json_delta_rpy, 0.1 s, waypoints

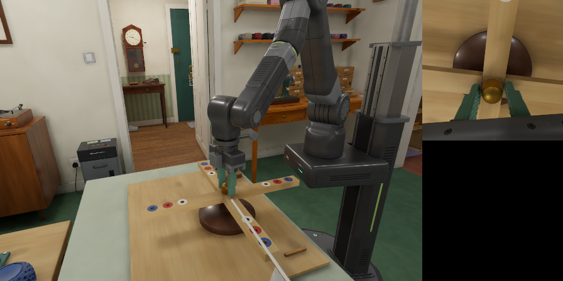R 484 253 112, 0 0 -100, -44 90 0, 37. Base. Camera 569 852 470, -7 -94 -33, -100 8 -3

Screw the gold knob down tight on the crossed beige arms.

{"arm": {"position": {"x": 0.2, "y": 0.3, "z": -0.4}, "rotation": {"roll": 0.1, "pitch": -0.1, "yaw": -0.3}, "grip": 0.20}, "base": {"forward": 0.6, "left": 0.3, "turn_left": 0.0}}
